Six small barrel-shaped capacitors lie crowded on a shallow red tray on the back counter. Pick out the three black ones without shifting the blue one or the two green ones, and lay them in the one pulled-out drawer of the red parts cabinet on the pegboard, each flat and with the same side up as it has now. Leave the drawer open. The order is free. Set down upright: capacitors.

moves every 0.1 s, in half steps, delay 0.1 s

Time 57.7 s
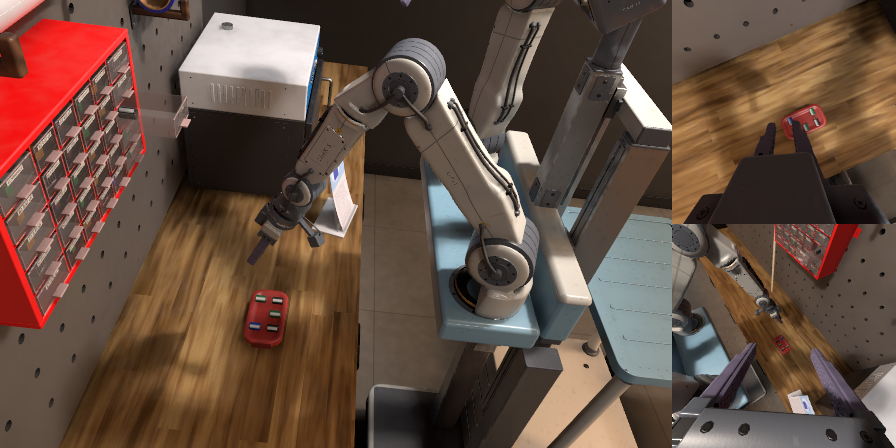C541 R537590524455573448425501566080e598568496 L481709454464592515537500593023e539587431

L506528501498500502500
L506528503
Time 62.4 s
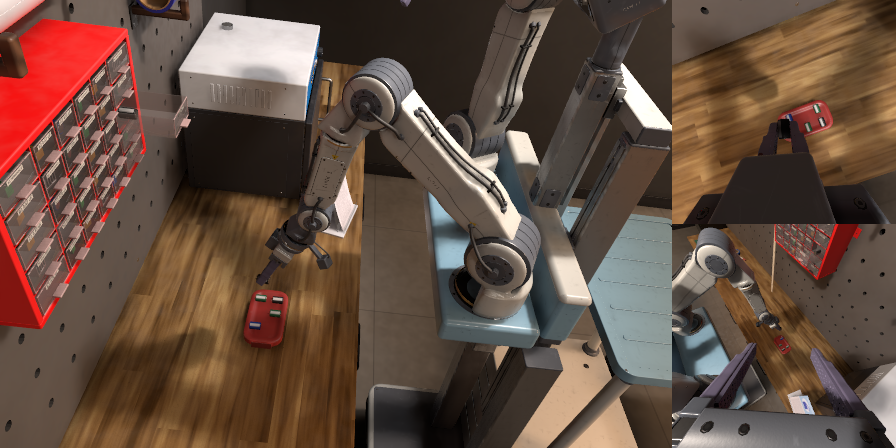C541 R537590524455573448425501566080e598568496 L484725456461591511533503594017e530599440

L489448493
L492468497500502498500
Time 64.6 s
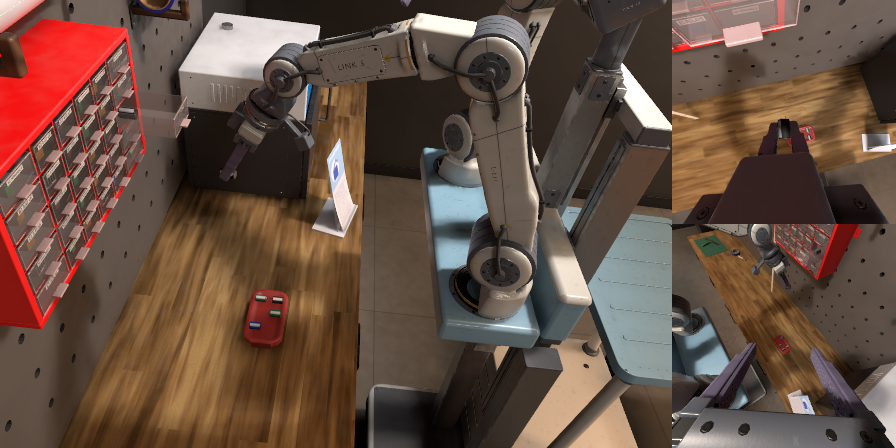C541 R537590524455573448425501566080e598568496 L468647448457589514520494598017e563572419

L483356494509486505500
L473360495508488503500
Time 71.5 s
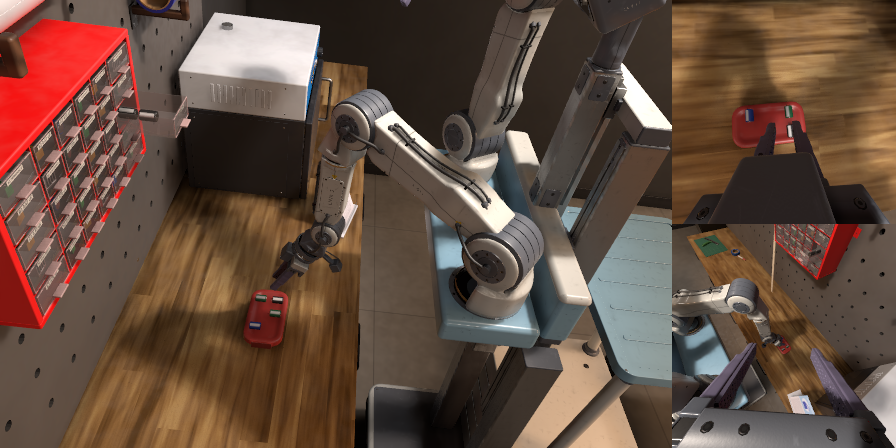C541 R537590524455573448425501566080e598568496 L491754477455588513507489599023e528623460

L514556516
L507532509
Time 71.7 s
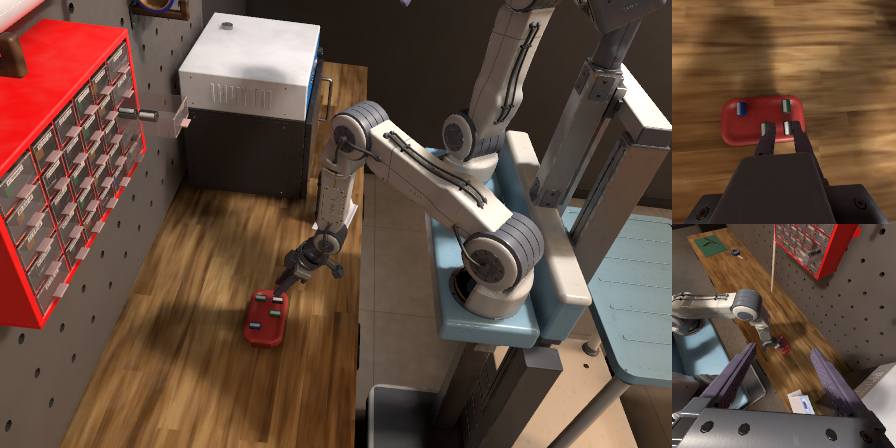C541 R537590524455573448425501566080e598568496 L493761479455588513505488599023e528631464

hold
L500504502
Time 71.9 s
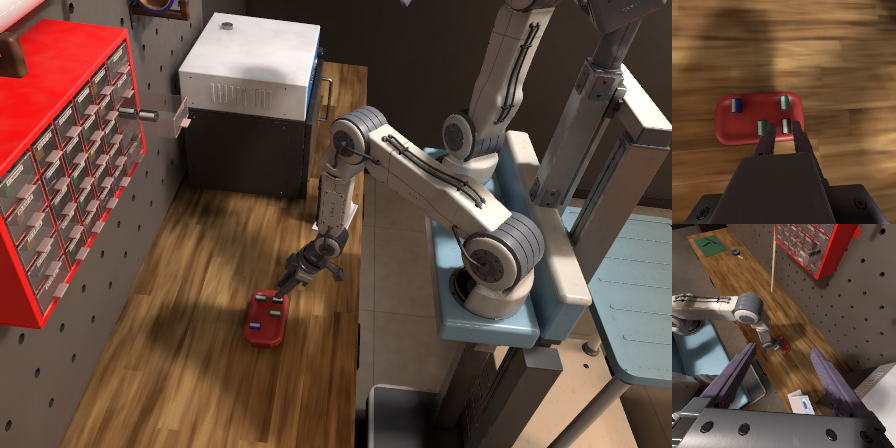C541 R537590524455573448425501566080e598568496 L493764479455588514505488599023e528634465

hold
hold
L498512502500500500505
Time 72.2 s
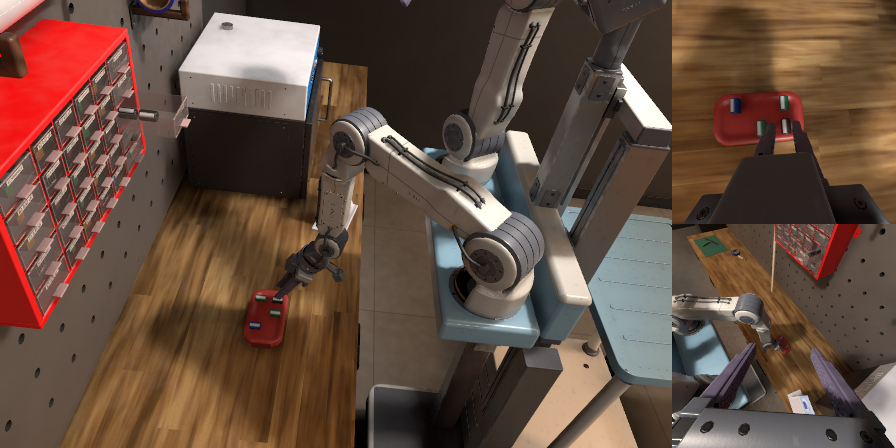C541 R537590524455573448425501566080e598568496 L493764479455588514505487599023e528635465

L495526505
L493542509
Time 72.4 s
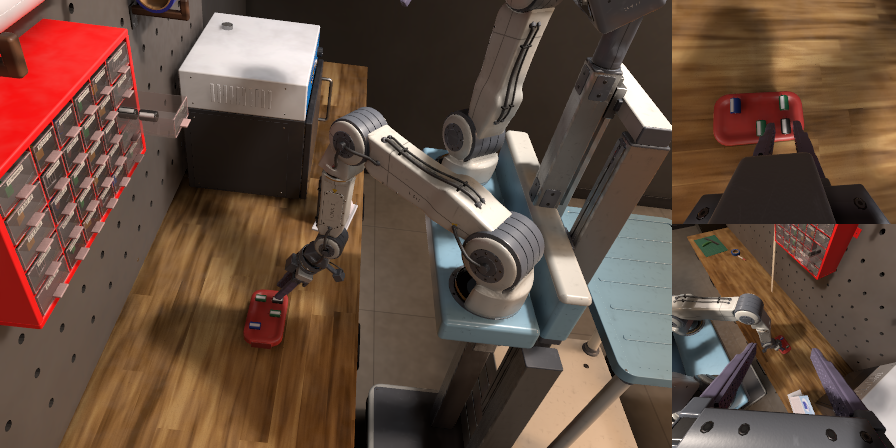C541 R537590524455573448425501566080e598568496 L493764480455588514505487599028e528635465

L489550509
L491546509
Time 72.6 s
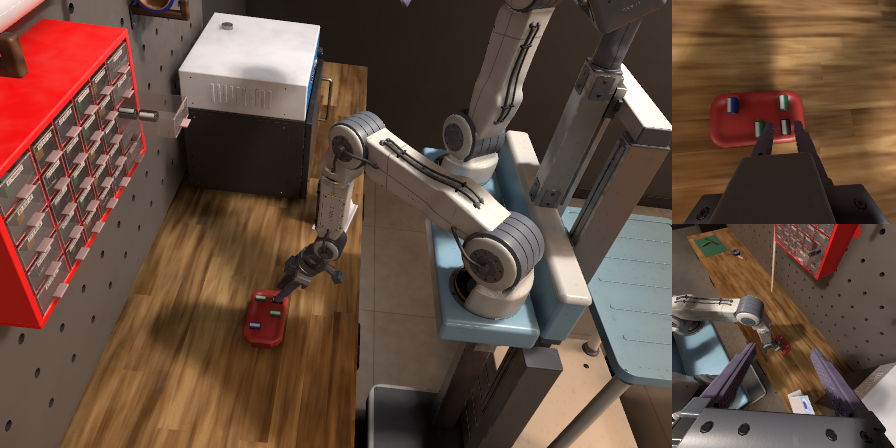C541 R537590524455573448425501566080e598568496 L493767480455588514505487599028e528638466

L493536505
L496522502
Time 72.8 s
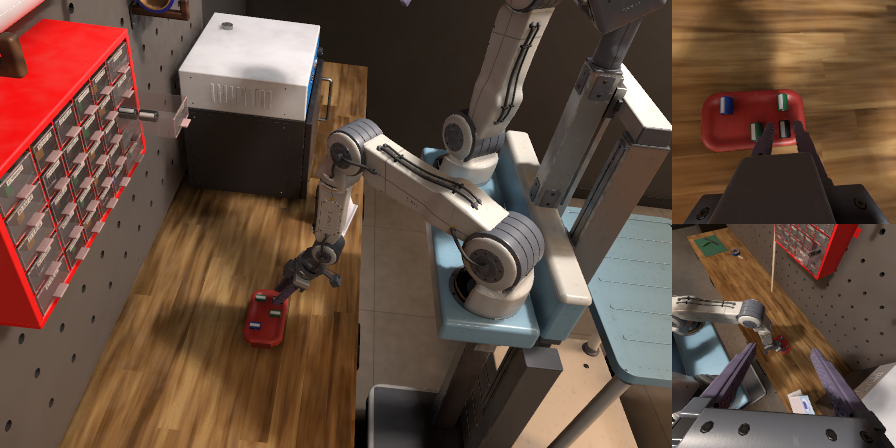C541 R537590524455573448425501566080e598568496 L492771481455588514505487599028e527642466

hold
hold
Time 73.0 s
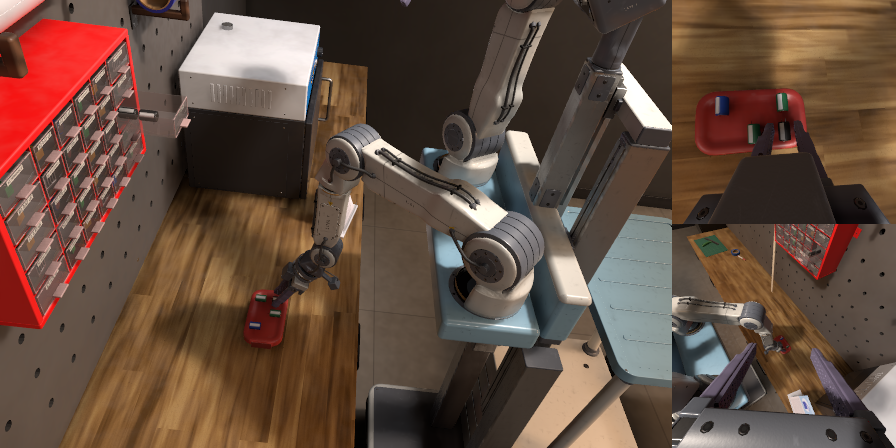C541 R537590524455573448425501566080e598568496 L491774481455588514505487599028e527645466

hold
hold
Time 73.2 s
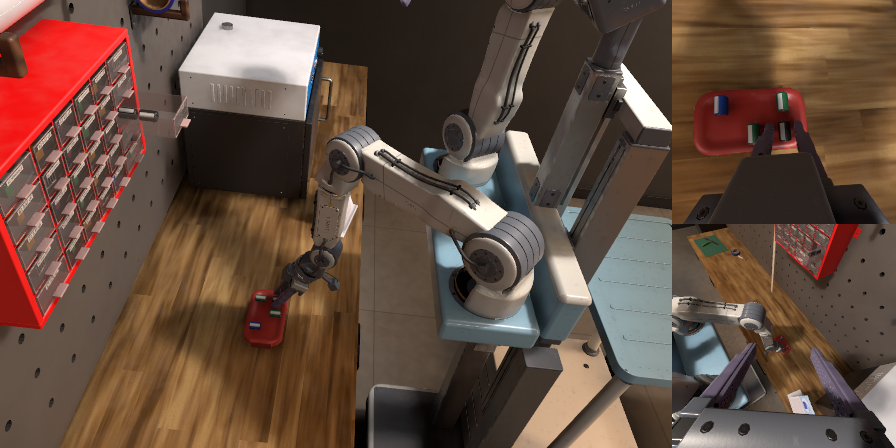C541 R537590524455573448425501566080e598568496 L491774481455588514505487599028e527645466

L500500500500500500484
hold
hold
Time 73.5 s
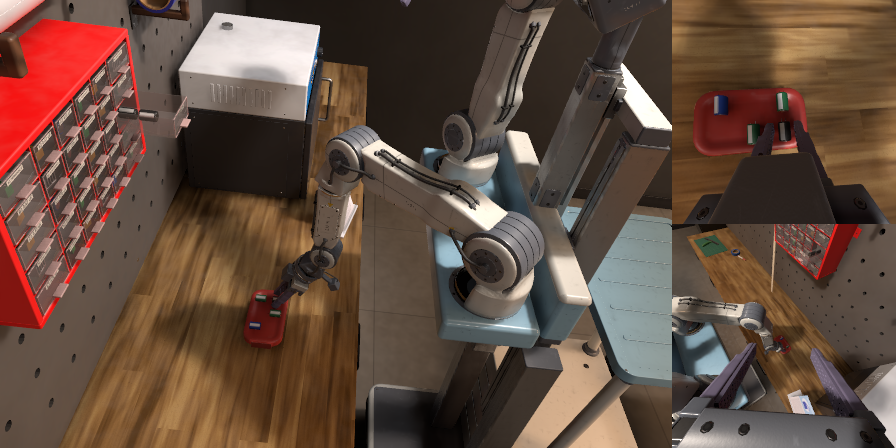C541 R537590524455573448425501566080e598568496 L491774481455588514505487599024e527645466

hold
L500492500
L502480500500500500495
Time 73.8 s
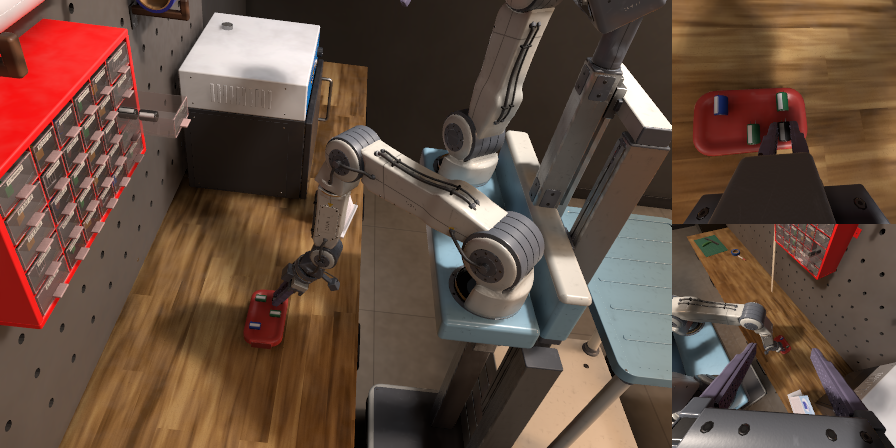C541 R537590524455573448425501566080e598568496 L491774481455588514505487599017e527645466

L502460500
L502440498500502500500
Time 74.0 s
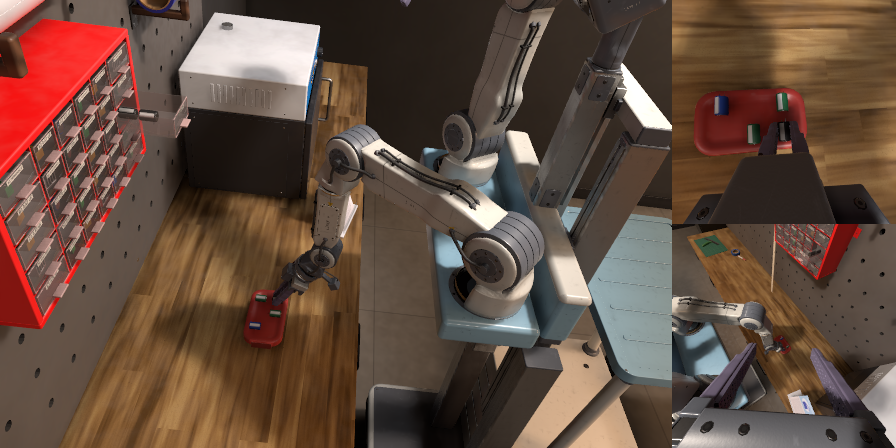C541 R537590524455573448425501566080e598568496 L491773481455588514505487599016e527644466

L497414494498506500500
L492392485496512500500
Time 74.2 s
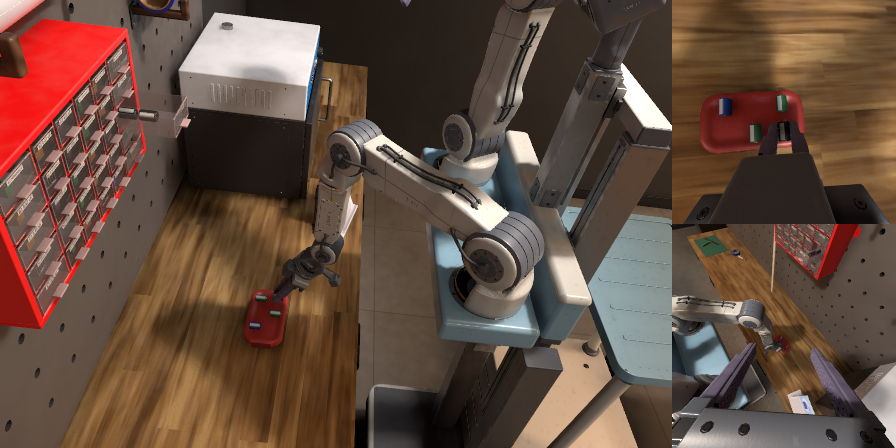C541 R537590524455573448425501566080e598568496 L492769481455588514506487599016e528640466

L485374478494520501500
L480366470490530501500
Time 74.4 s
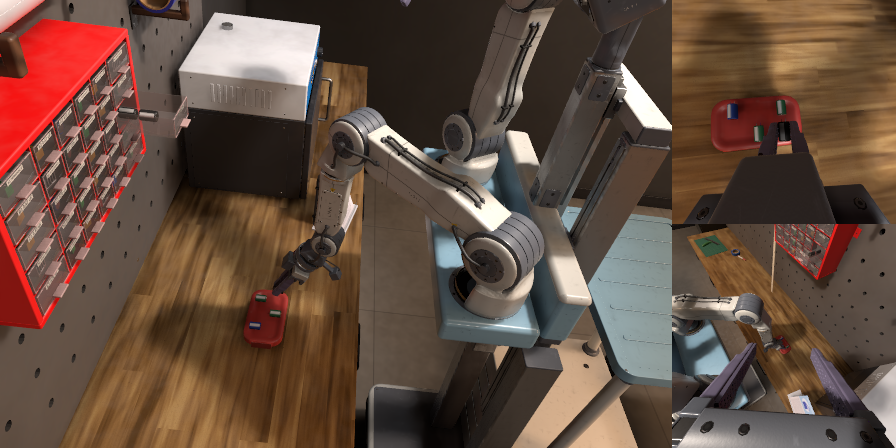C541 R537590524455573448425501566080e598568496 L491761481455588514508488599016e528632464

L478364466488536501500
L474364465486542500500
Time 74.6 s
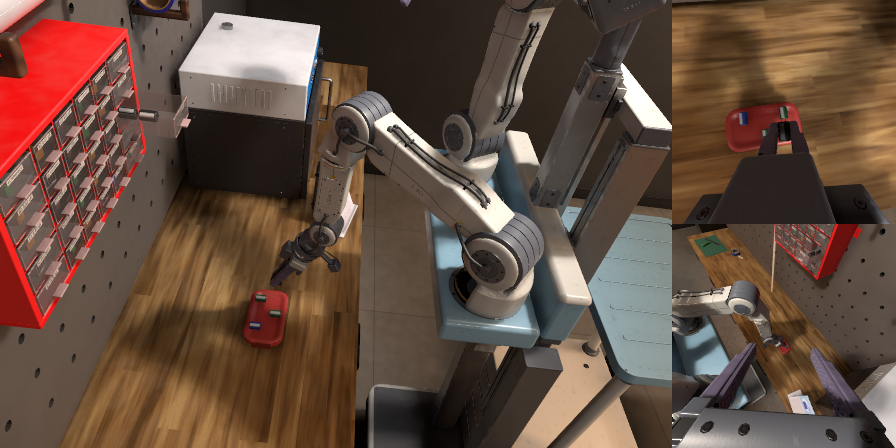C541 R537590524455573448425501566080e598568496 L490750478456589516515490598016e528622460

L473364463488542499500
L471366463488540499500
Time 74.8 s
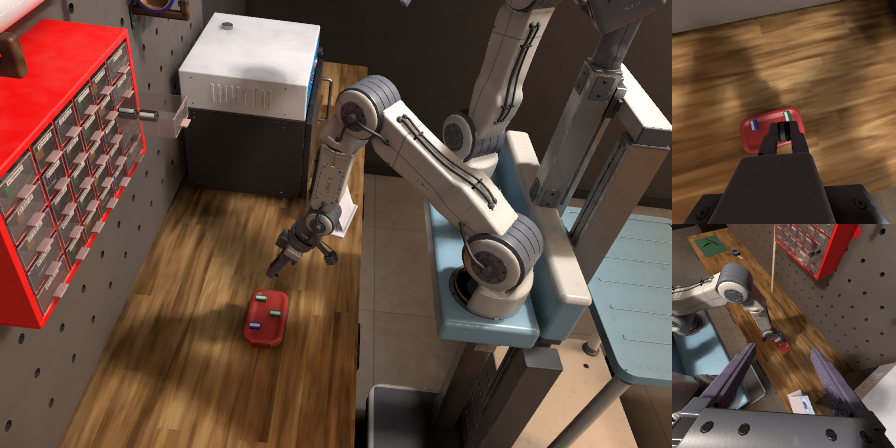C541 R537590524455573448425501566080e598568496 L488739476458589517526494596016e529611454

L471366461490530499500
L469366459492520499500
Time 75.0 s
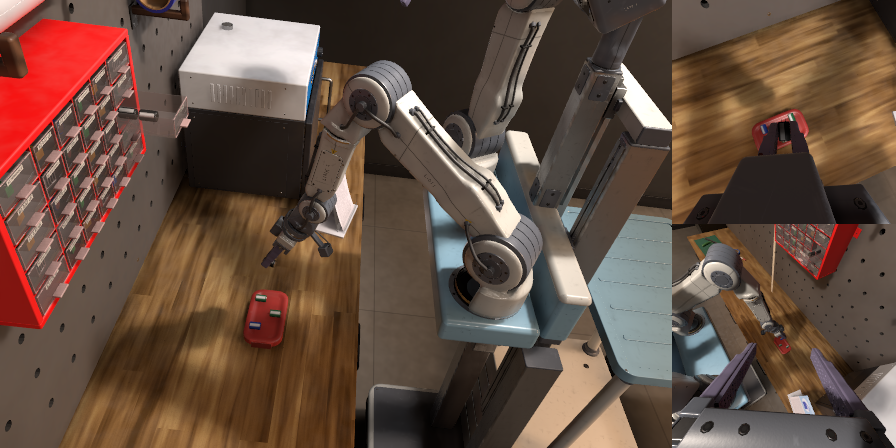C541 R537590524455573448425501566080e598568496 L485728473460590519538497593016e532602447

L471372461
L474386465496500498500
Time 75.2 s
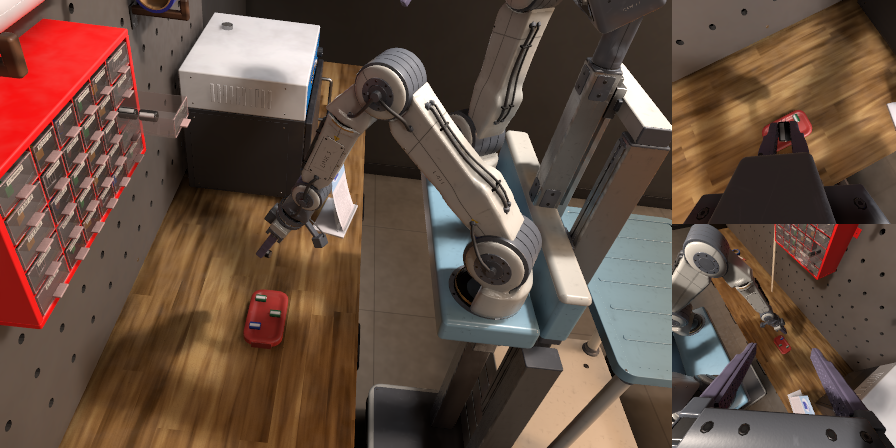C541 R537590524455573448425501566080e598568496 L483717470462590520544499590016e536594441

L476400469498494498500
L476400469498490500500
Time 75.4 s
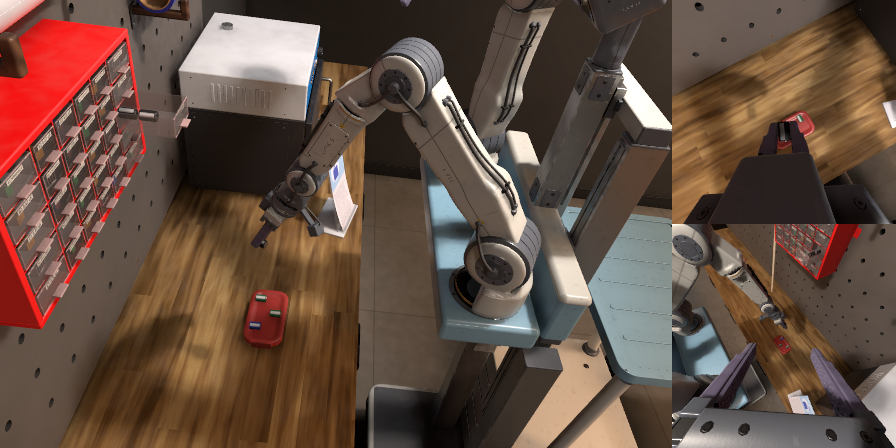C541 R537590524455573448425501566080e598568496 L481707467462591520546500589016e540588436

L472386465500490500500
L471374463500488500500
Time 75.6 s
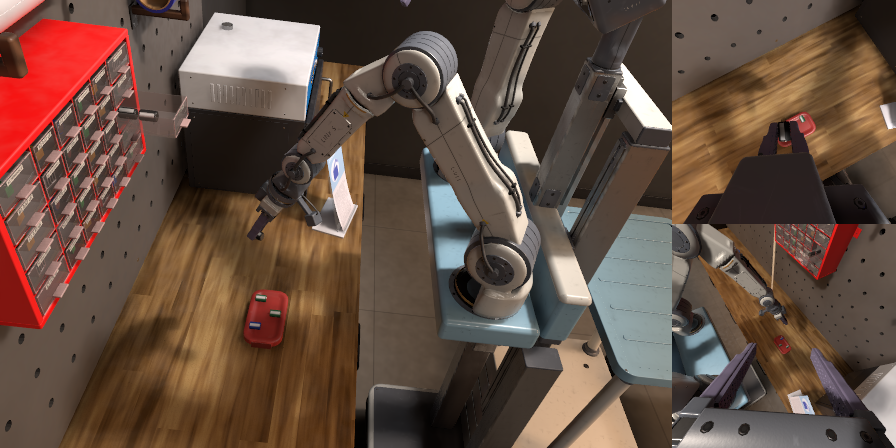C541 R537590524455573448425501566080e598568496 L479699464462591518543500590016e544584433

L471366461502486500500
L471364463504484500500
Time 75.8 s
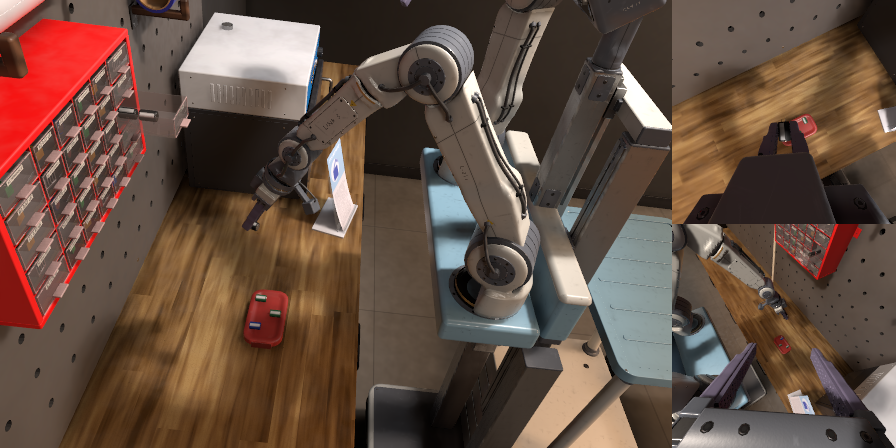C541 R537590524455573448425501566080e598568496 L476689461462591517541500591016e548580429

L472362465506482501500
L472360467508480501500
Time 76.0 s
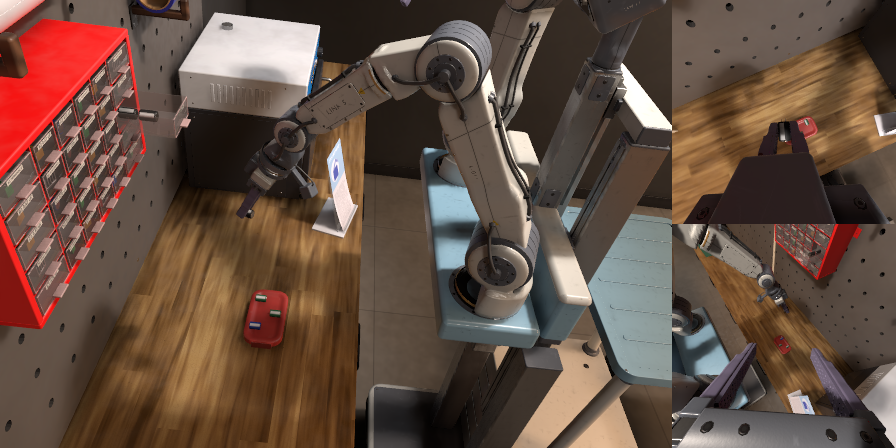C541 R537590524455573448425501566080e598568496 L474678458461591516537499593016e553577426

L474360469508480501500
L476358471508480501500
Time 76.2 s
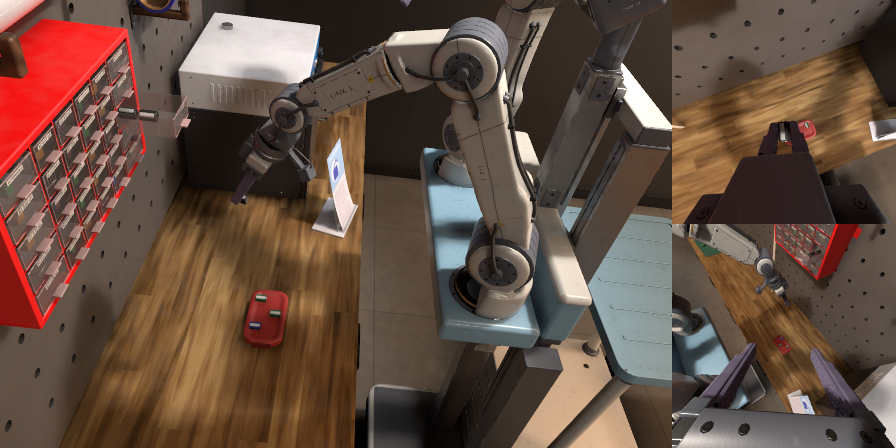C541 R537590524455573448425501566080e598568496 L472667456460590516532497595016e558574423

L479358472508480501500
L481358476508480501500
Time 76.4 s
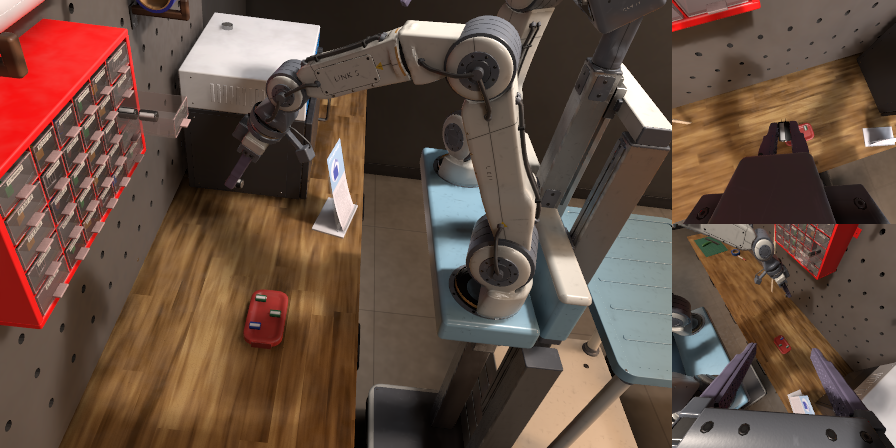C541 R537590524455573448425501566080e598568496 L470655453459590516526495596016e561573421

L483358480508482501500
L482358482508484501500
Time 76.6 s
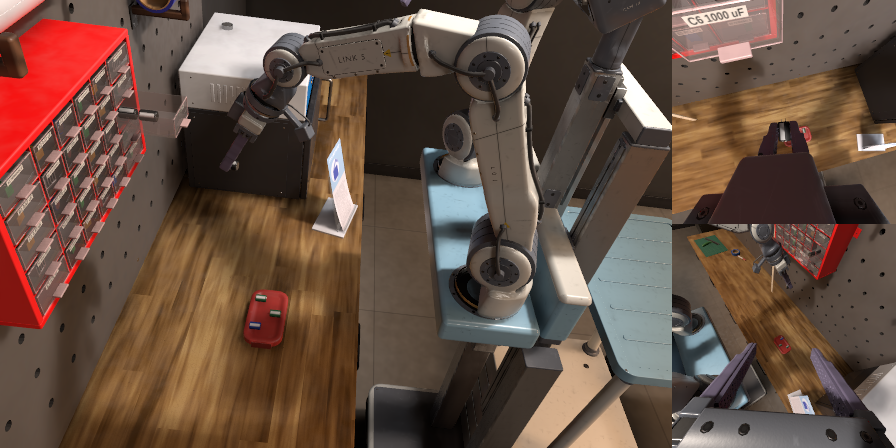C541 R537590524455573448425501566080e598568496 L468644451458589516521493598016e563572419

L474360485508486501500
L458370487508486499500
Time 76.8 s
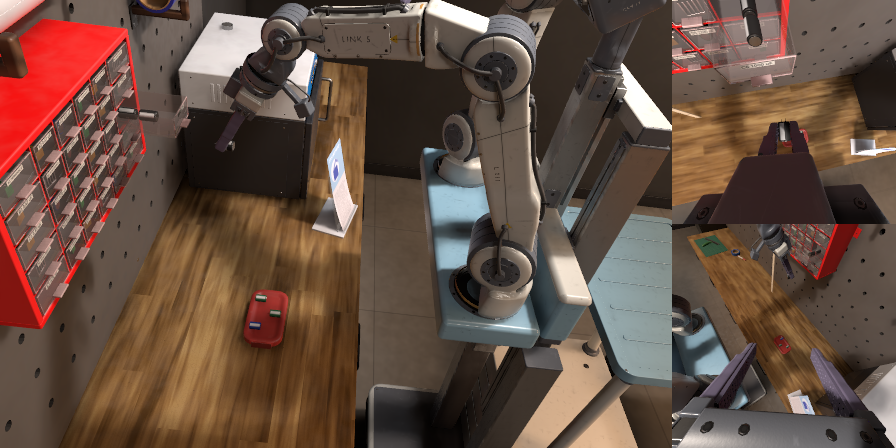C541 R537590524455573448425501566080e598568496 L467632449457589516516490598016e564571418

L436390488506486499500
L418422492504488500500
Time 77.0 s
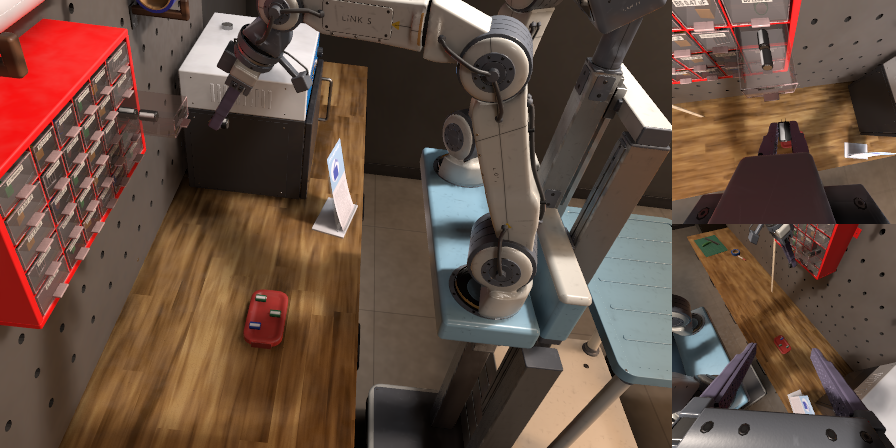C541 R537590524455573448425501566080e598568496 L464621448456588516512488599016e562572418

L405454495
L409482497500494502500
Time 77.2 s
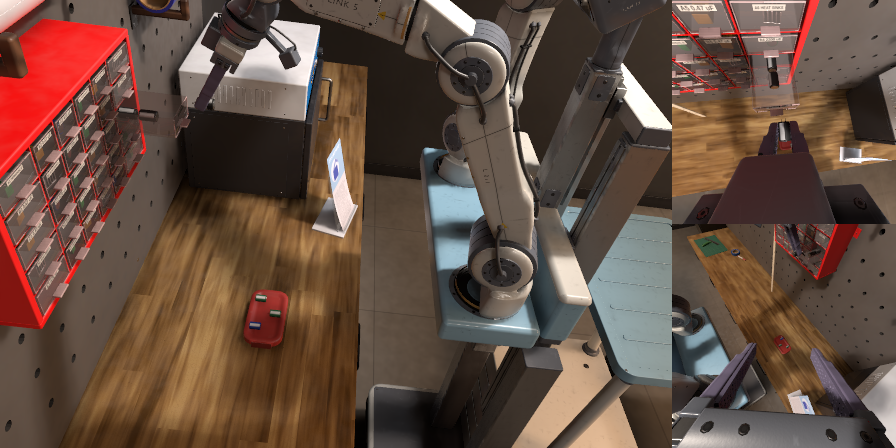C541 R537590524455573448425501566080e598568496 L458613447456589516508487599016e555575420

L425498499
L452502500
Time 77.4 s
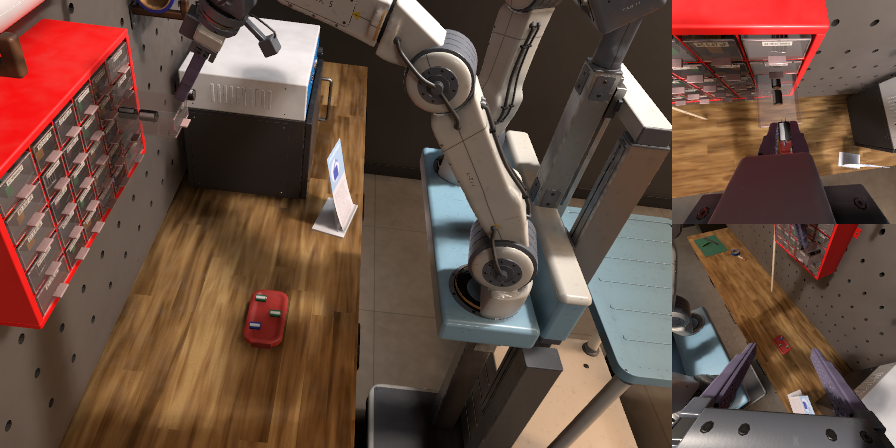C541 R537590524455573448425501566080e598568496 L450611447456589515507487599016e545580422

L476502501
L490500499
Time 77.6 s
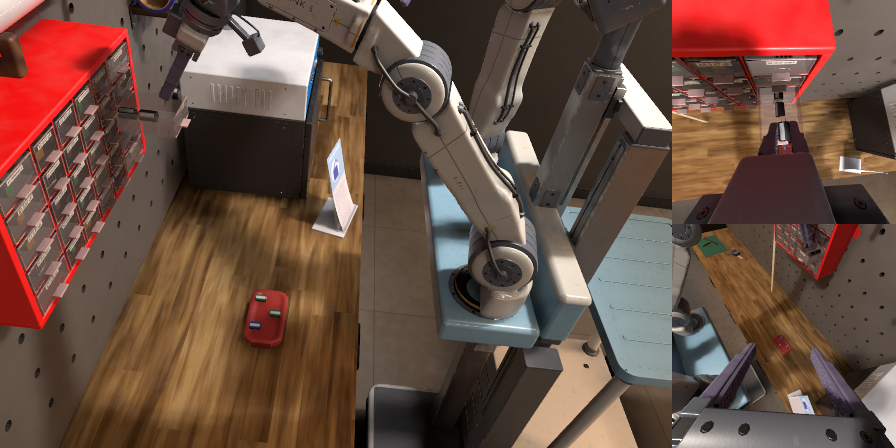C541 R537590524455573448425501566080e598568496 L445611447455588514506487599016e539585423

hold
hold
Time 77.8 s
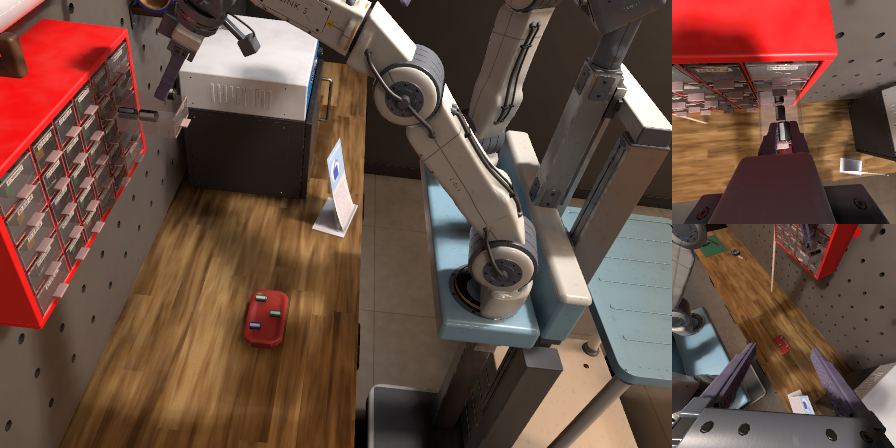C541 R537590524455573448425501566080e598568496 L444611447455588514506487599016e538586423

hold
L498510500
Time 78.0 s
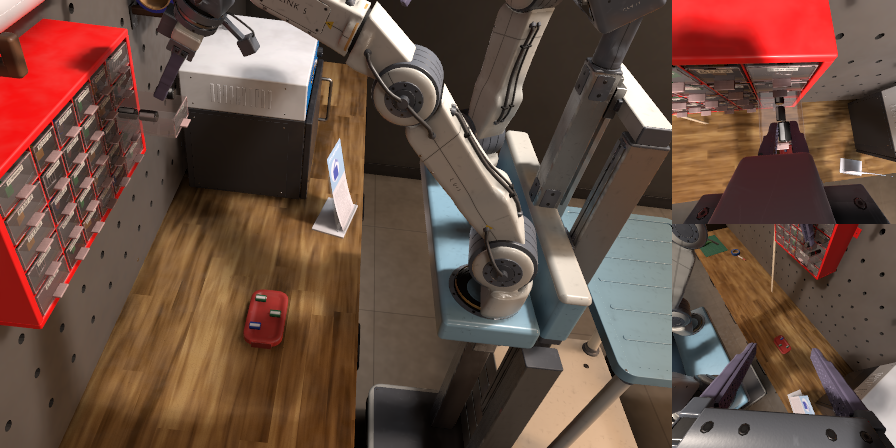C541 R537590524455573448425501566080e598568496 L444611447455588514506487599016e538586423

L498522500
L498540500
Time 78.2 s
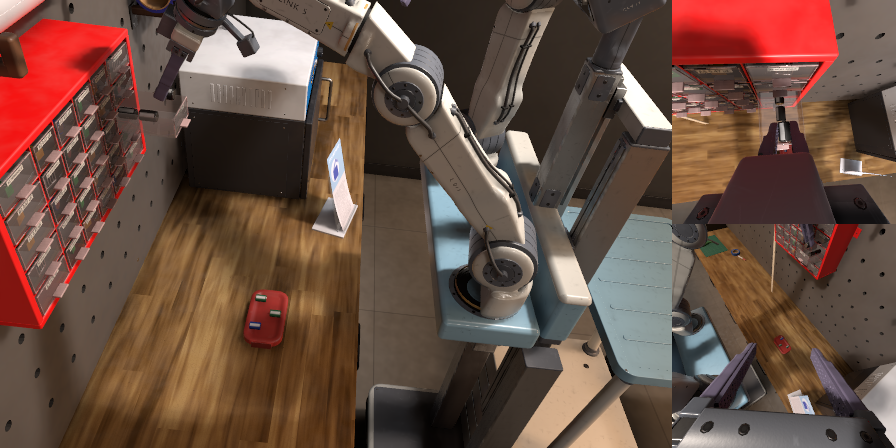C541 R537590524455573448425501566080e598568496 L444612447455588514506487599016e538586423

L500548500
L500550498
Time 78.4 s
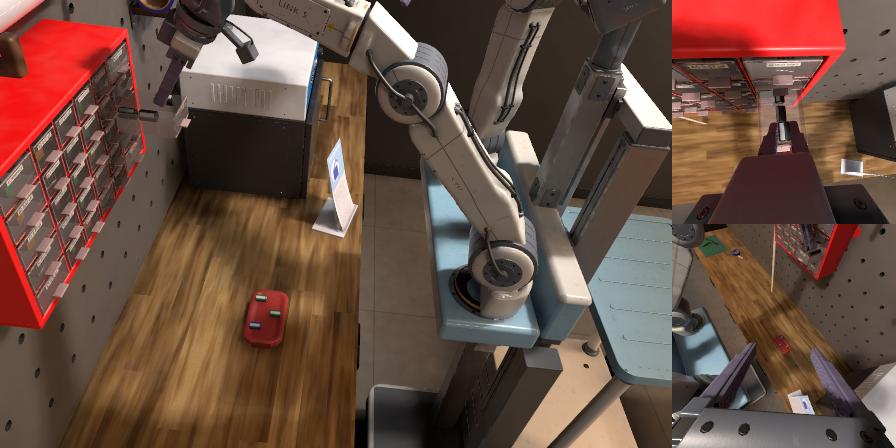C541 R537590524455573448425501566080e598568496 L444615447455588514506487599016e539585423

L500544498
L500532500
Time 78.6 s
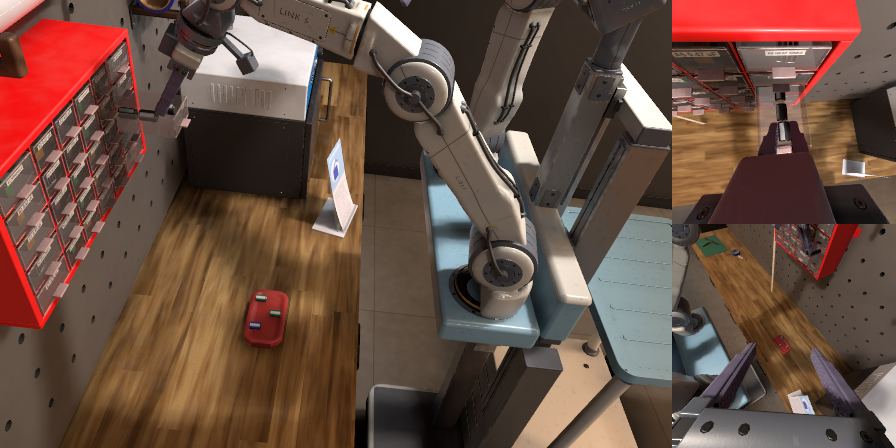C541 R537590524455573448425501566080e598568496 L444619447455588515506487599016e541583422

L500524500
hold
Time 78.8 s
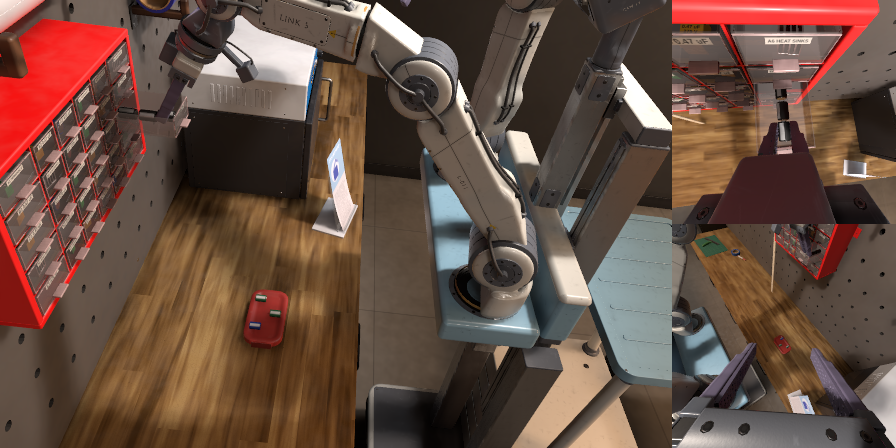C541 R537590524455573448425501566080e598568496 L444622447455588515506487599016e542583422

hold
hold
